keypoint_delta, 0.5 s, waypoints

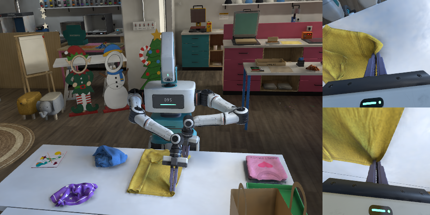R 18 946 1298, -14 83 -54, 98 4 -19, 4. L 105 949 1589, -9 100 2, 95 9 -30, 5. Base. Camera 1725, -1 35 94, 100 4 0

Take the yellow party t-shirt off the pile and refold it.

R472477496531513508540507511 L477464505524499495514503495 B500500500
